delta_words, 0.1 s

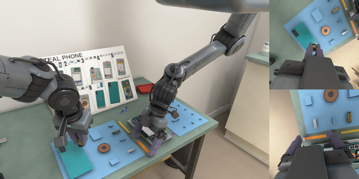R 53 494 505, -30 93 -21, -57 0 82, 94. L -155 420 437, 5 97 25, 98 0 -18, 14. Base. Camera 521, 2 47 88, 100 -4 0

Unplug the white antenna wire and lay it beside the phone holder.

R right 12 up 21 away 23 tipnear 1 tipleft 1 L away 1 close 14
